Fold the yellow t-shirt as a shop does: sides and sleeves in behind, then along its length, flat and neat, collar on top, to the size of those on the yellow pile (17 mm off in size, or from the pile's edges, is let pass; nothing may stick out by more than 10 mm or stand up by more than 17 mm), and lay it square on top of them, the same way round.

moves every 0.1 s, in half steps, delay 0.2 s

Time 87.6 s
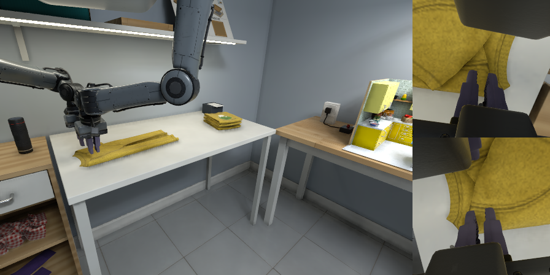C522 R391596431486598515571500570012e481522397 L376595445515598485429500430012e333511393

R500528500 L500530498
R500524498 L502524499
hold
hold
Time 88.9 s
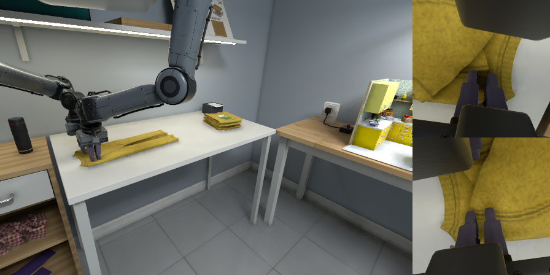C522 R391603431485598515571500570012e479522395 L375603445515598485429500430012e333511393

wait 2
R500502500 L500502500
hold
R500504500
R500504502 L500502500
R500504502
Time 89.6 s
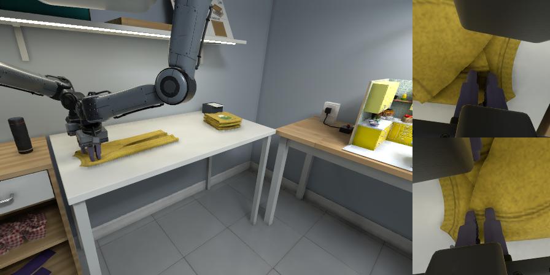C522 R391603431486598515571500570012e478522395 L376603445514598485429500430012e333511393

L500502500
R500502500
R500504500 L500502500
hold
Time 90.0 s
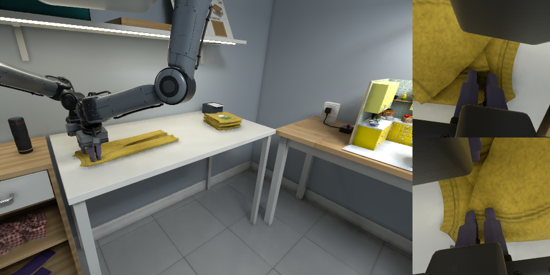C522 R391603432486598515571500570012e478522395 L376603445515598485429500430012e333511393

R500502500
hold
L500502500
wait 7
R502502499 L500500502
R505502495 L497502503
R506504493 L495502505
R506504491 L495502505
R508504492 L492502506
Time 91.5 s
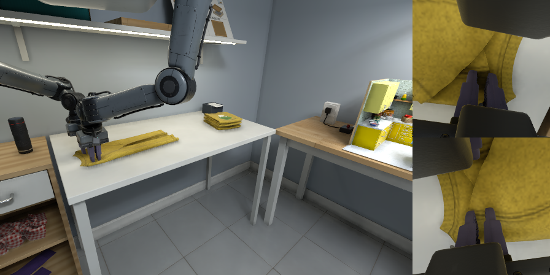C522 R391603431485598515571500570012e479522395 L375603446515598485429500430012e333511394

R511504490 L492502506
R511506490 L492504506
R511506490 L492504506
R510506492 L492504506
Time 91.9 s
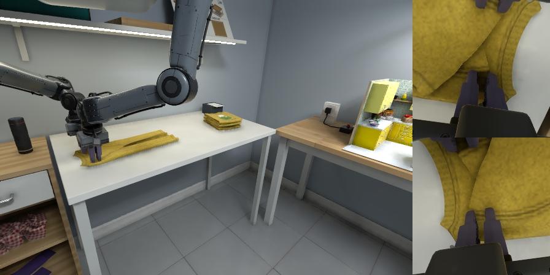C522 R392603430485598515571500570012e480522394 L374603447515598485429500430012e333510395

R508506492 L493504504
R508506494
R508506494 L496504501
hold
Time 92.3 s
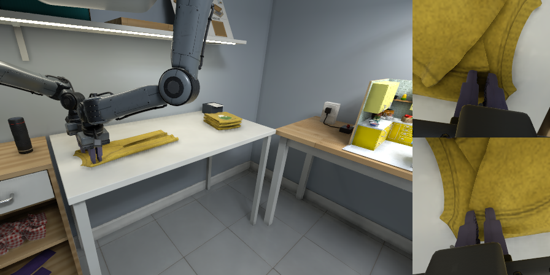C522 R393604429485598515571500570012e481522394 L373604448515598485429500430012e333510395

hold
hold
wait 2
R507492498497500497500 L498492501501500502500
R509480498495500497500 L500478502
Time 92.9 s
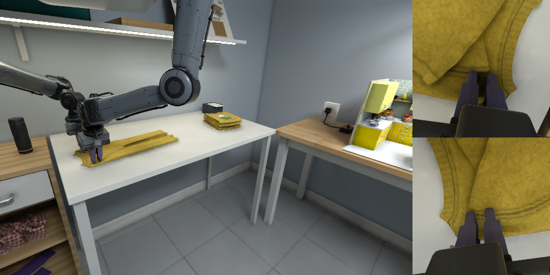C522 R394604428485598515571500570012e482522394 L373604448515598485429500430012e333510396

R507470504497500497500 L502468507503502503500
R508466508495500495507 L505464512505502505507e490490508
R516464512495500495500 L515464516505500505500e489486520
R522464518495500495511 L519466523505500505511e491484531
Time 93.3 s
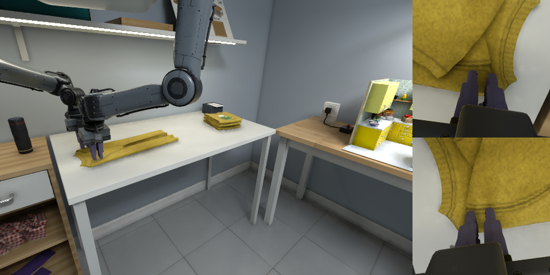C522 R396598429488599512571500570012e483523395 L373597449512599488428500430012e331509396

R531470526494500492500 L528470529505500505500e498480543
R537474534494502492511 L534474537505500505514e503476554
R544480539493502494500 L540478547507500506500e513476565
R551486543493500494503 L547484552507500506503e524476570
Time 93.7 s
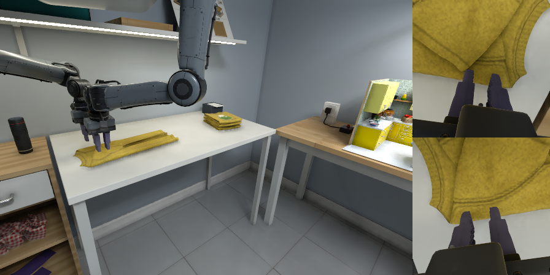C522 R402590434493599508572500570027e487523399 L379590456508599492428500430026e330504405

R556492548493500494500 L552492556505500505500e538474575
R559496553495500495500 L553496560505500505503e549480569
R560500551495500495500 L555500561505500505500
R558506549495500495504 L554504556505502505500
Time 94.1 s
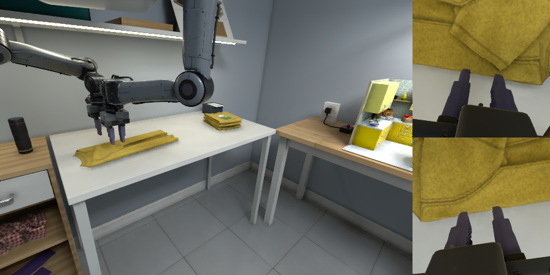C522 R413588443496600503572501569030e491523400 L389588467504600496428500430032e335500417

R553508546495500495500 L548506550
R542508539497500495500 L539506544503500503500
R524504522 L523504526
L508502508
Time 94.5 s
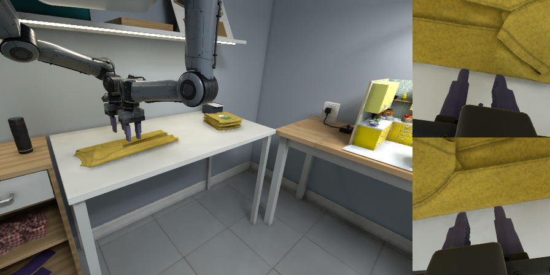C522 R426589455500600499572500570034e493523399 L401589480500600499428499431032e352497430

hold
hold
R501500502 B501499500
B504493500
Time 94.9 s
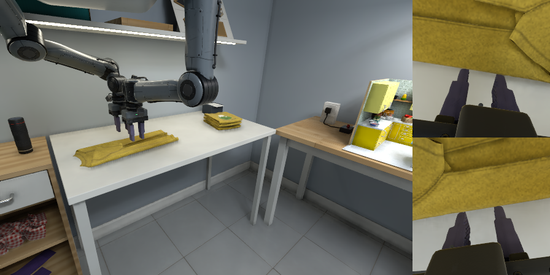C522 R427590456500600499572500569034e494523399 L402589481500600500428500431032e353497431

B509483500
B516470501
B521459502
B525452502
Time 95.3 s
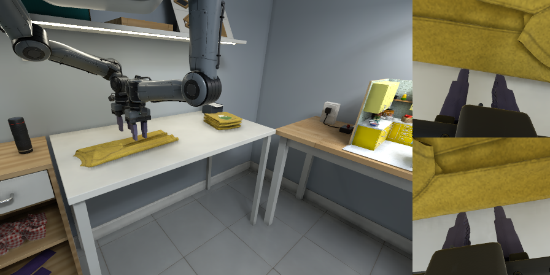C522 R432590461500600499572500570034e500523405 L407590486500600499428500431032e359497436

B527449501
B527448501
B526450502
B523456502
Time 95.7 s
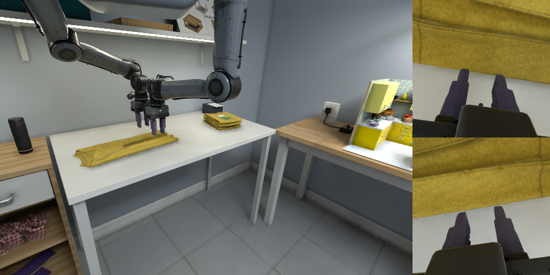C522 R451590478501600499572500570034e518523422 L426589503500600500428500430032e378497452

B519465501
B513475501
B506488501
hold
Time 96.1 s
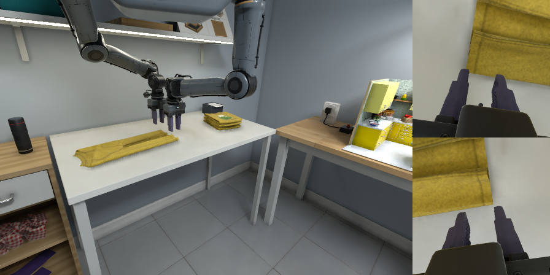C522 R465589491501600499571500570034e532523434 L440589516500600500429500430032e391497464

hold
hold
hold
hold
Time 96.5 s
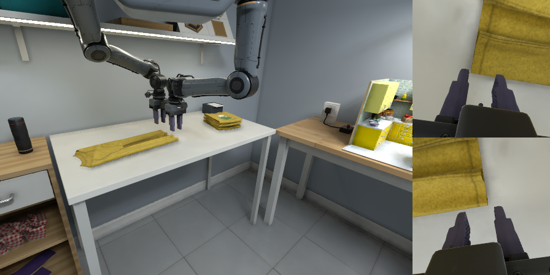C522 R465590491500600499571500570034e532523435 L440589515500600499429499430032e392497465

hold
hold
Le508518483
Le516534467
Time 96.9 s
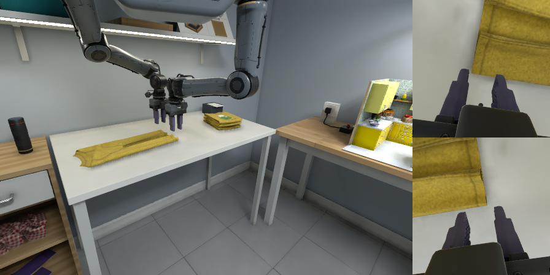C522 R465590491501600499571500570034e532523435 L440589516500600500429500430032e391497465

Le521538464
L502500500e523536464
Le525534463
Le526532461
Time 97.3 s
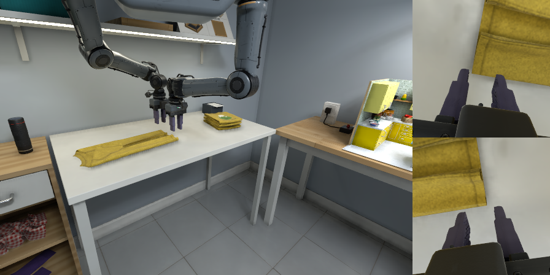C522 R465590491501600499571500570034e532523435 L440589516500600499429500430032e396505457

Le528530461
Le528528461
Le528526461
Le528524461
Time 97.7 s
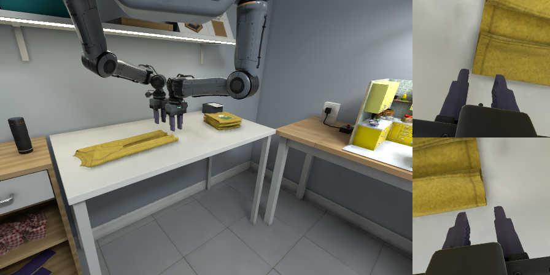C522 R465590491501600499571500570034e532523435 L440589516500600499429500430032e402512449

Le526520461
L500500500e521516466
Le511510480
hold
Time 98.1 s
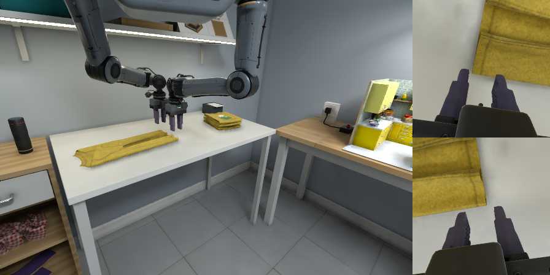C522 R465590491501600499571500570034e532523435 L440589516500600499429499430032e407515443

hold
hold
R496510499 L496512499
R490522498 L493522496
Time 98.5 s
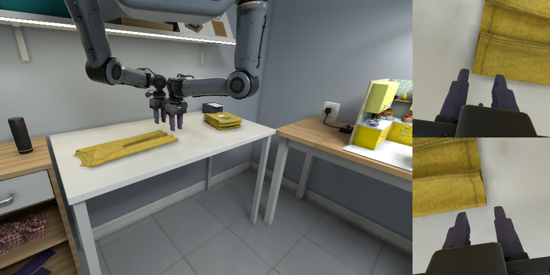C522 R465590491501600499571500570034e532523435 L440589516500600499429500430032e409516440

R487530495 L489530495
R486534497 L489536495
R490536498 L492538498
R492536498502500500500 L494536499502500500500
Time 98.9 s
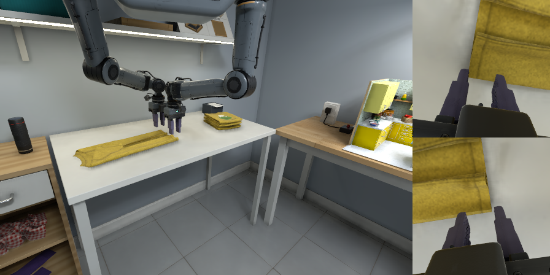C522 R463595490501600499571500570034e530523434 L438595515500600499429499430032e406516441

R496532499 L499532498
R498524500 L500524498
R500512500 L500512502
R500504500
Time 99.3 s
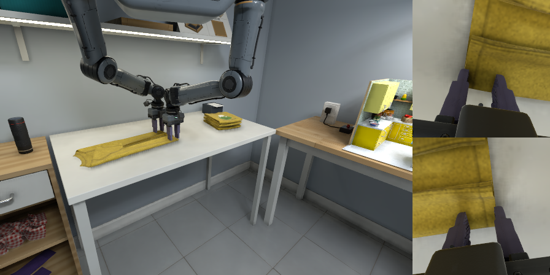C522 R462602490501600500571500570034e526523433 L437602514500600500429500430032e403515442

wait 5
R500500498
hold
hold
hold
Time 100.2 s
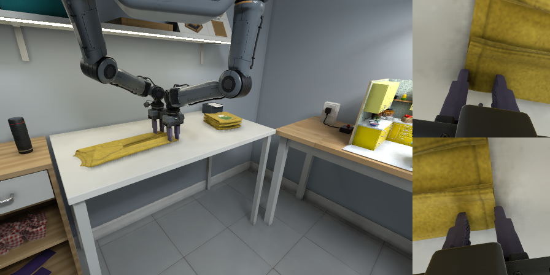C522 R462603490500600500571500570034e526523433 L437603515500600500429500430032e403515443

R500502500 L500502500
R500504500 L500504500
R500506500 L500504500
L500504498
L500504498
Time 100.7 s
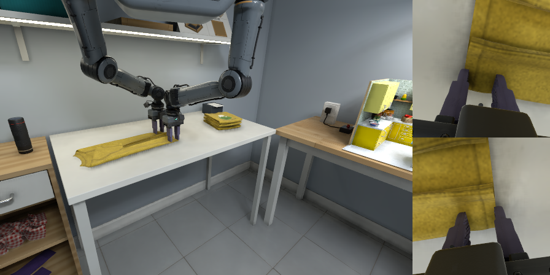C522 R462604490500600500571500570034e525523433 L437604515500600500429500430032e403515443

R500504500
L498504500
R500504498 L499506498
hold
hold
hold
L499506498
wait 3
R499506498 L497506495
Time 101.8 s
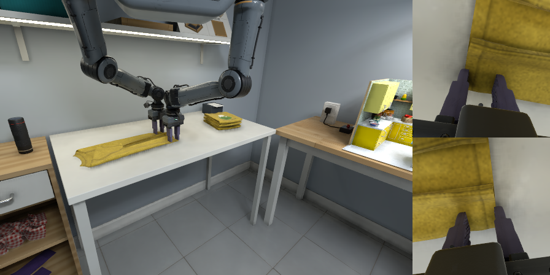C522 R461604490500600500571500570034e525523433 L437604515500600500429500430032e403515443

R497504495500500500494 L495506495500500500496
R496504493 L494506492
R496504493500500502490 L494506492500500500490
R496504493 L494506492
R498506493500500500494 L494506492498500500497
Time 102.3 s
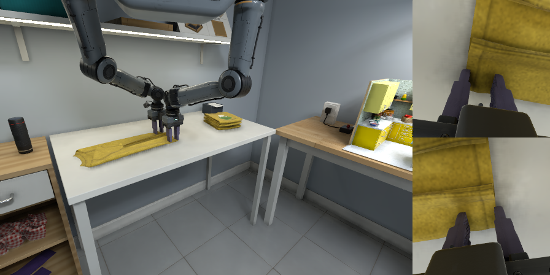C522 R461604489500600500571499570031e525523433 L437604514500600501429501430023e403515442

R498506493 L494506490
R498504493498500500496 L494506490500500502494
R496504493 L494506490
R498506493500500500494 L496508493500500500496
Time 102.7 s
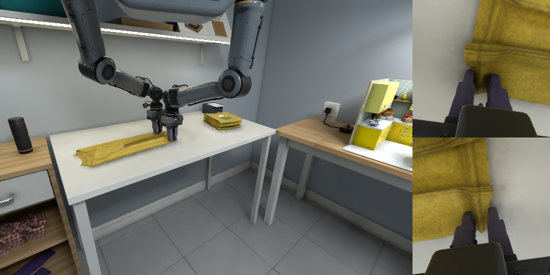C522 R460604489500600500571500570016e525523433 L436604514500600501428501430015e402515441

R498504493 L494508492
R499504494500500500497 L496508493498500501496
R499506496 L496506493
hold
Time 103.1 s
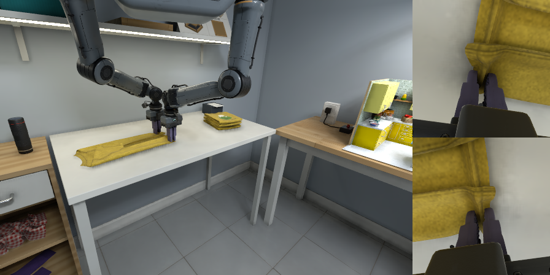C522 R459604488500600501571500570008e525523433 L435604513500600501428501430008e401516441

R501504496
R501504496498500500497 L499506496500500500497
hold
hold
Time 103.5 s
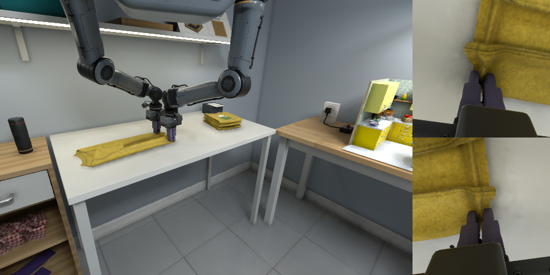C522 R459604488500600500571500570007e525523433 L435604513500600501428501430007e401516440

hold
R500506498
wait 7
R501496496500502500500 L496498493498498501500
R499486494 L494486492
R497472495502500499500 L496472493500500498500
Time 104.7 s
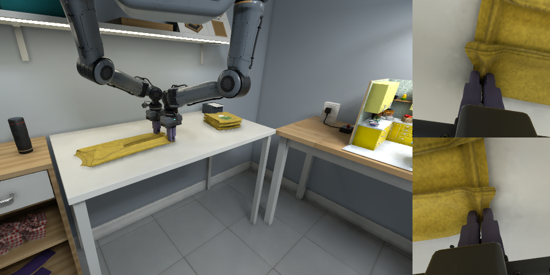C522 R459604488500600500571500570007e524523433 L435604513500600501429501430007e401516440

R495460497503500497500 L493460494
R489450493505500497500 L491452494503500497500
R488446491505500495500 L490446491506500493500
R486448488506500493500 L486448488506500493500
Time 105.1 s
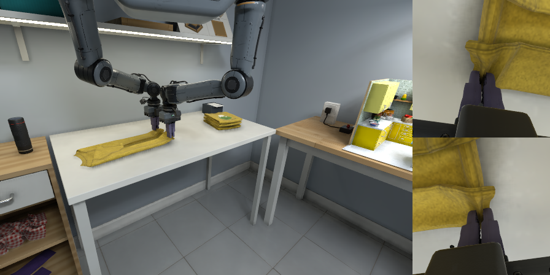C522 R458595486502600503571497570007e529523436 L433595511502600502429502430006e401518435

R484452488506500493500 L484452488506500493500
R486460488506500493500 L486460488506500493500
R489470487506500493500 L486470488505500495500
R494484492 L491484494
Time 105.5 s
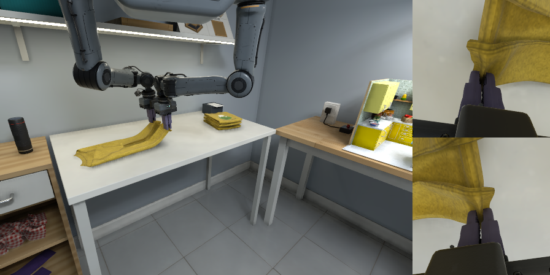C522 R455584484507599508571490570007e533523448 L430584508507600507429510430006e405521428

R499494498
L502500500
hold
hold
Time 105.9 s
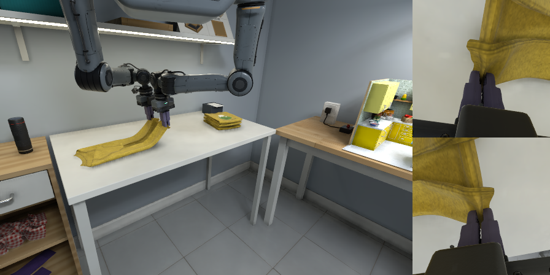C522 R454582483509599509571488569007e533522451 L429582507508599508429511430006e406521426

hold
hold
L499500498
hold
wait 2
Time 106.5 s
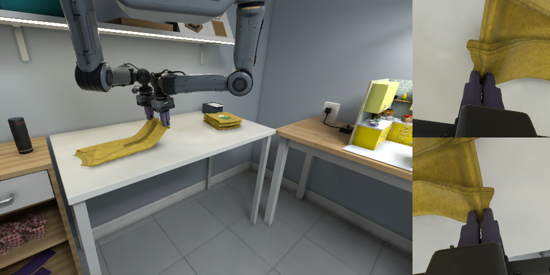C522 R454582483508599509571488570007e533522451 L429582507508599508429511430006e407521426

B499501500
B497506500
B492515500
B485525500
B479534500
B475542500
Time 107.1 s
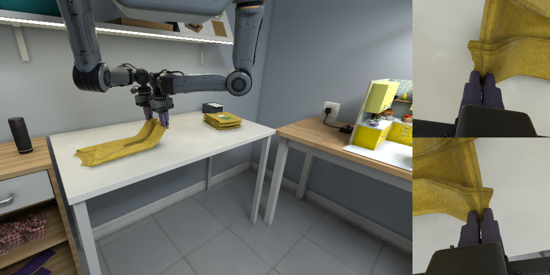C522 R451582480509599509571488569007e528522446 L426582504508599508429511430006e402521421

B472549499
B470553499
B469554500
L500500500 B469554500
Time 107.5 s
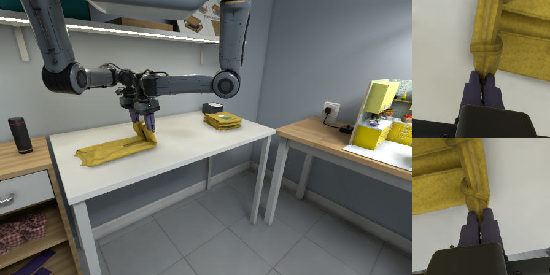C522 R437582466508599509571488569007e515522434 L412582490508599508429511430006e389521409

B470552500
B472547500
B476541500
B481534499
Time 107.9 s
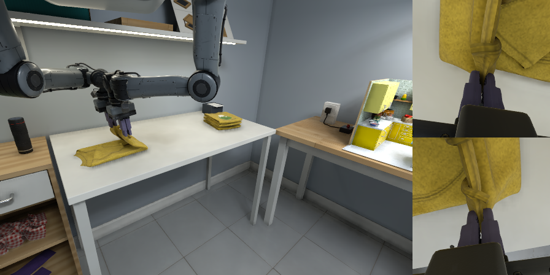C522 R415582444508599509571488569007e492522410 L390582468508599508429511430006e365521385

B486524499
B492514500
hold
R501500504
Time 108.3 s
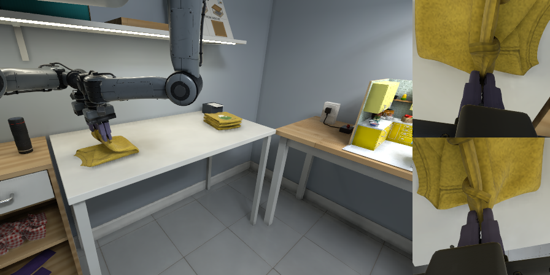C522 R404582433508599509571488569007e483522402 L379582458508599508429511430006e357521377

hold
hold
hold
hold
